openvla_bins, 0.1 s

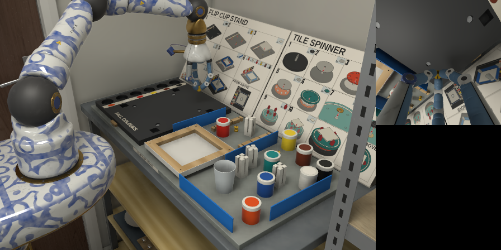R 36 -136 1316, 4 87 48, 69 -38 62, 8, tips 0 -13 147, 9 5 147, -12 7 147. Base. Camera 644, -3 -87 -49

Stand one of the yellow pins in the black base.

116 125 141 128 135 131 0 128 128 128 129 128 129 128 127 129 128 128 128
